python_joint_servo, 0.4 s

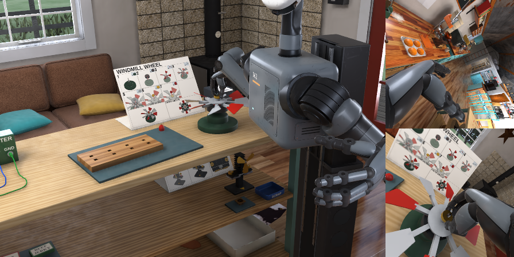R joints -30 11 72 129 26 -90 18, 66 -669 155, 0 0 -100, 24 -97 0, 18, tips 12 30 122, 25 69 125, 6 62 122, -14 42 56. L joints -44 17 83 124 -70 64 -117, 235 529 409, 89 -45 -1, -42 -84 34, 96, tips 17 13 122, 29 -106 124, 6 -107 125, -18 -107 121. Torso joints 678. Base. Camera 622 1164 772, -21 -90 -38, -97 24 -3
right.servo_j([-0.523, 0.195, 1.263, 2.256, 0.460, -1.579, 0.315])
right.gripper.move(0.018)
right.move_thumb(0.012, 0.030, 0.122)
right.move_index(0.025, 0.069, 0.125)
right.move_middle(0.006, 0.062, 0.122)
right.move_ring(-0.014, 0.042, 0.056)
left.servo_j([-0.763, 0.295, 1.441, 2.168, -1.230, 1.125, -2.039])
left.gripper.move(0.096)
left.move_thumb(0.017, 0.013, 0.122)
left.move_index(0.029, -0.106, 0.124)
left.move_middle(0.006, -0.107, 0.125)
left.move_ring(-0.018, -0.107, 0.121)
torso.move(0.678)
base.move(0.000, 0.000, 0.000)

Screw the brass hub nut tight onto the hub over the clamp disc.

right.servo_j([-0.516, 0.202, 1.246, 2.256, 0.445, -1.587, 0.333])
right.gripper.move(0.002)
right.move_thumb(0.021, 0.045, 0.117)
right.move_index(0.025, 0.059, 0.122)
right.move_middle(0.006, 0.058, 0.121)
right.move_ring(-0.013, 0.042, 0.056)
left.servo_j([-0.762, 0.298, 1.438, 2.164, -1.232, 1.125, -2.039])
base.move(0.000, 0.000, -0.001)
